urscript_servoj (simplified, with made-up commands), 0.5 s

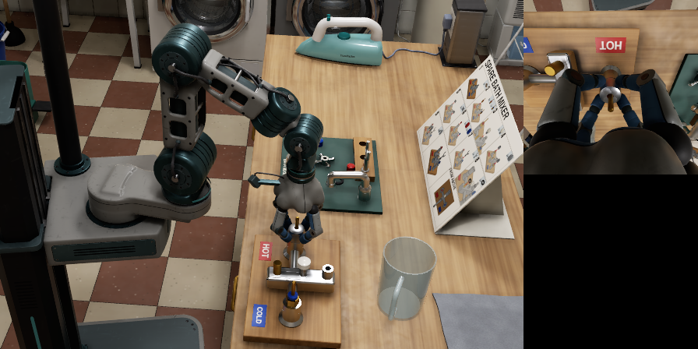R joints 19 4 -7 133 0 54 -56, 451 -154 94, 0 0 -100, 83 55 0, 31, tips 0 -25 157, 24 0 157, 0 26 157, -26 0 157. Torso joints 578. Base. Camera 187 -1316 1221, 12 77 -63, 99 -13 3
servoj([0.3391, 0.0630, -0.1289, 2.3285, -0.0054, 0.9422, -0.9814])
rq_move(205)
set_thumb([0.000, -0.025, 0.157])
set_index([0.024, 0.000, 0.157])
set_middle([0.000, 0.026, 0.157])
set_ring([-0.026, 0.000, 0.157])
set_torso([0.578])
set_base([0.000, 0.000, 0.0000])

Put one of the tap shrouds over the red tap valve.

servoj([0.3401, 0.0633, -0.1507, 2.3123, -0.0083, 0.9800, -0.9802])
rq_move(185)
set_thumb([0.000, -0.033, 0.157])
set_index([0.033, 0.000, 0.158])
set_middle([0.000, 0.033, 0.157])
set_ring([-0.034, 0.000, 0.157])
set_base([0.000, 0.000, 0.0004])
